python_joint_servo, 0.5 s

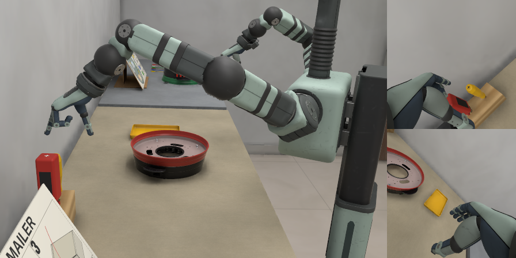R joints 151 67 69 119 80 -15 -50, 431 -285 278, 0 0 -100, 97 26 0, 70, tips 12 -2 104, 17 81 106, 3 81 105, -11 81 102. L joints 146 58 46 68 73 -3 -54, 533 530 264, 4 -3 -100, -85 -53 -2, 60, tips 13 10 103, 13 -88 104, 5 -37 64, -8 -33 58. Torso joints 678. Base. Camera -103 1272 611, 37 -87 -33, -91 -41 5
right.servo_j([2.642, 1.164, 1.206, 2.070, 1.400, -0.263, -0.877])
right.gripper.move(0.070)
right.move_thumb(0.012, -0.002, 0.104)
right.move_index(0.017, 0.081, 0.106)
right.move_middle(0.003, 0.081, 0.105)
right.move_ring(-0.011, 0.081, 0.102)
left.servo_j([2.546, 1.008, 0.806, 1.186, 1.272, -0.047, -0.938])
left.gripper.move(0.060)
left.move_thumb(0.013, 0.010, 0.103)
left.move_index(0.013, -0.088, 0.104)
left.move_middle(0.005, -0.037, 0.064)
left.move_ring(-0.008, -0.033, 0.058)
torso.move(0.678)
base.move(0.000, 0.000, 0.000)

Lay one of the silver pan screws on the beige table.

right.servo_j([2.643, 1.164, 1.206, 2.069, 1.401, -0.264, -0.878])
right.move_thumb(0.013, -0.002, 0.104)
right.move_index(0.017, 0.081, 0.105)
right.move_middle(0.004, 0.082, 0.105)
left.servo_j([2.626, 1.001, 0.757, 1.383, 1.294, -0.025, -0.765])
left.gripper.move(0.036)
left.move_thumb(0.013, -0.003, 0.098)
left.move_index(0.013, -0.076, 0.100)
left.move_middle(0.005, -0.037, 0.062)
left.move_ring(-0.008, -0.034, 0.056)
